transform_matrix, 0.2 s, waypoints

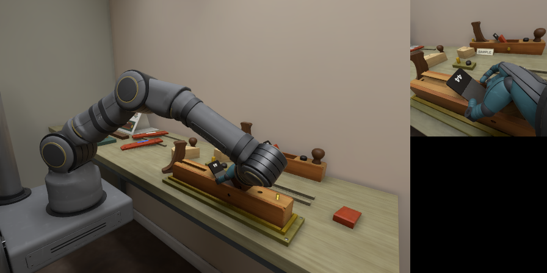R 326 -316 69, -4 78 -63, 100 2 -4, 26, tips 12 14 92, 13 66 92, 5 38 53. Base. Camera -122 -622 335, 74 62 -27, 65 -76 3
matrix: 0.020 0.999 -0.041 0.326 0.631 0.019 0.775 -0.316 0.775 -0.041 -0.630 0.069; gripper: 0.026; thumb: 0.012 0.014 0.092; index: 0.013 0.066 0.092; middle: 0.005 0.038 0.053
base: 0.000 0.000 0.000

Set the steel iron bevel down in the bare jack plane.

matrix: 0.020 0.999 -0.041 0.325 0.631 0.019 0.775 -0.317 0.775 -0.042 -0.630 0.071; gripper: 0.032; thumb: 0.012 0.009 0.091; index: 0.012 0.070 0.092; middle: 0.005 0.038 0.058
